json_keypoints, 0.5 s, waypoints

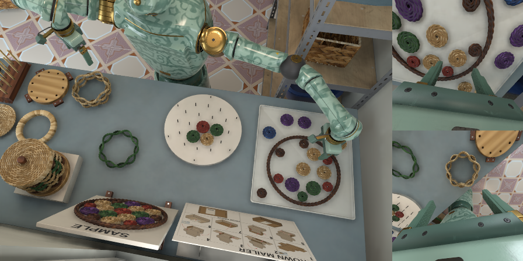R 397 -210 281, 1 0 -100, -33 -94 0, 110. L 337 769 85, 0 0 -100, -95 -31 0, 69. Base. Camera 872 471 1140, -37 -16 -92, -38 93 -1
{"right": {"points": [396.2, -210.1, 400.6, 418.1, -148.3, 280.9, 375.6, -271.2, 280.3]}, "left": {"points": [337.6, 769.4, 204.6, 295.2, 755.4, 84.7, 379.4, 782.8, 84.4]}, "base": [0.0, 0.0, 0.000]}

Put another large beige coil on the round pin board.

{"right": {"points": [396.1, -210.0, 400.6, 418.1, -148.2, 280.9, 375.6, -271.1, 280.3]}, "left": {"points": [336.3, 770.1, 139.2, 294.0, 756.0, 19.3, 378.2, 783.4, 19.1]}, "base": [0.0, 0.1, 0.000]}
